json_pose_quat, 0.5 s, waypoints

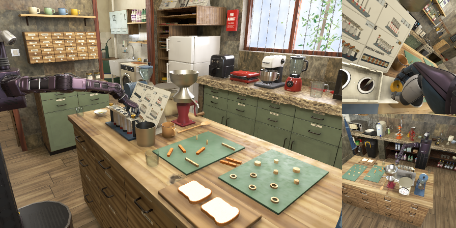R 627 -431 1048, 1 0 -100, 89 -46 1, 18, tips 11 22 104, 19 53 105, 4 52 105, -9 36 47, -18 35 43. Base. Camera 3 -1658 1537, 56 76 -33, 80 -60 -1
{"arm": {"position": [0.627, -0.431, 1.048], "rotation": [0.001, 0.853, 0.522, 0.003], "gripper": 0.018, "thumb": [0.011, 0.022, 0.104], "index": [0.019, 0.053, 0.105], "middle": [0.004, 0.052, 0.105], "ring": [-0.009, 0.036, 0.047], "little": [-0.018, 0.035, 0.043]}, "base": [0.000, 0.000, 0.000]}

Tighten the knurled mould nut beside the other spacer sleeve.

{"arm": {"position": [0.629, -0.429, 1.050], "rotation": [0.002, 0.912, 0.411, 0.000], "gripper": 0.003, "thumb": [0.020, 0.048, 0.094], "index": [0.018, 0.041, 0.100], "middle": [0.004, 0.042, 0.101], "little": [-0.017, 0.034, 0.043]}}
